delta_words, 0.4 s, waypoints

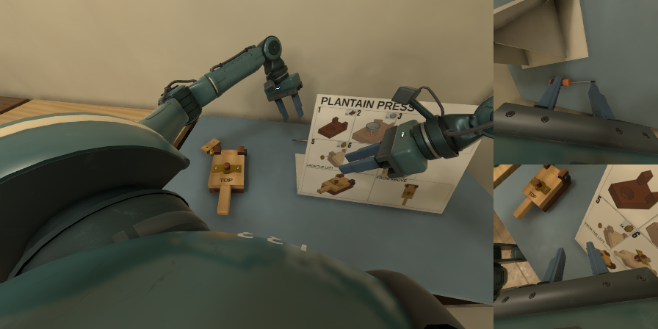R 236 278 255, -48 80 35, 62 2 79, 38. L 162 313 518, 47 85 -24, -66 52 54, 48. Base. Head 42 48. Camera 466, 0 74 67, 100 0 0

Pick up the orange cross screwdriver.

R right 0 L right 34 down 20 away 7 tipnear 17 ccw 26 tipleft 2 open 4 B500500500
